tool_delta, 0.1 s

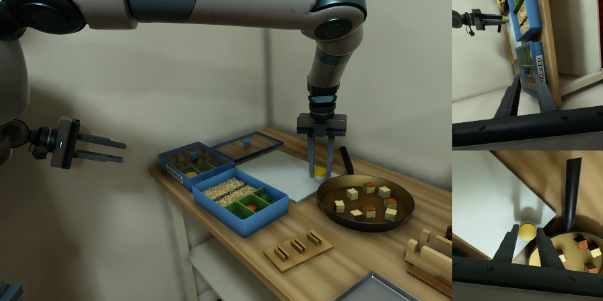R 236 464 845, 0 100 1, 92 0 -38, 38. L -338 355 840, 82 44 37, -39 89 -22, 30. Base. Camera 512, -4 41 91, 100 9 0

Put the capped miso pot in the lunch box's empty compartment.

R498500491500500500493 L500500500 B500500500
